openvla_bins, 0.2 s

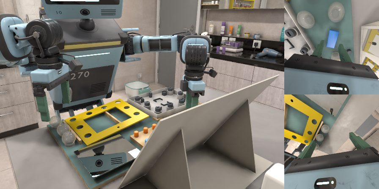R -247 38 613, 0 93 37, -13 36 -92, 110. L 190 54 822, 0 93 36, 13 36 -92, 47. Base. Camera 420, 0 -93 -37

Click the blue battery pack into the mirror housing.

128 128 128 128 128 128 255 129 137 131 128 126 127 109 128 128 128
